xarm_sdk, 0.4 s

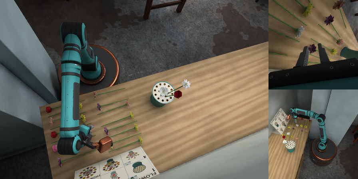R 634 -225 934, -23 45 -86, -56 67 50, 28. Base. Camera 832 -184 1968, -26 28 -92, 51 85 11
arm.set_servo_cartesian([633.8, -225.2, 933.7, 150.0, 5.7, -143.4])
arm.set_gripper_position(216)
base.move(0.0, 0.0, 0.0)

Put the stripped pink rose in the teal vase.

arm.set_servo_cartesian([623.7, -351.4, 902.8, 171.0, 20.3, -112.7])
base.move(0.0, -0.1, 0.0)
